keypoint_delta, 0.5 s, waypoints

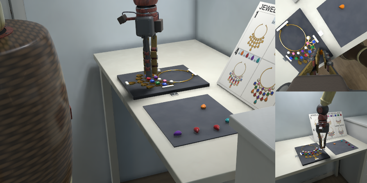R 17 384 1070, 1 100 -1, -27 0 -96, 12. Camera 1246, -2 39 92, 100 6 0

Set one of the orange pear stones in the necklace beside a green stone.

R466500616481500490516501516
